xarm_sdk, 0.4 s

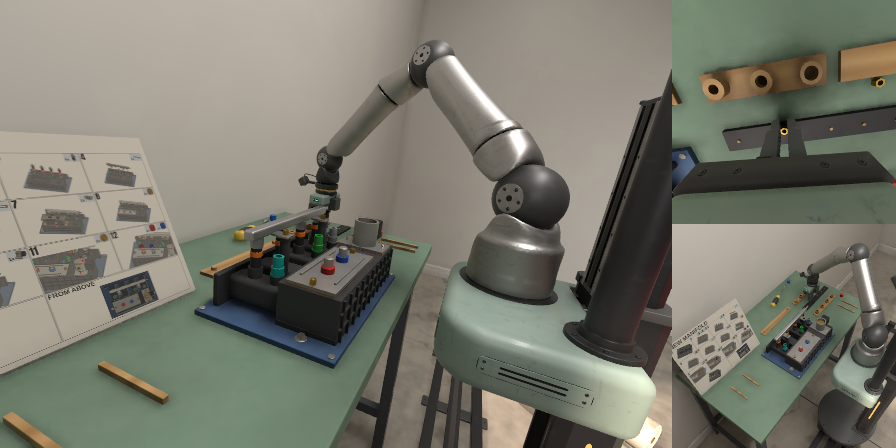R 531 -240 22, 0 0 -100, -7 -100 0, 9. Base. Camera 135 655 311, 35 -90 -26, -91 -39 12
arm.set_servo_cartesian([530.6, -240.2, 21.9, -180.0, -0.2, -4.1])
arm.set_gripper_position(71)
base.move(0.0, 0.0, 0.0)

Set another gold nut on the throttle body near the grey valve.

arm.set_servo_cartesian([534.1, -241.4, 41.4, -180.0, -0.2, -4.1])
arm.set_gripper_position(3)
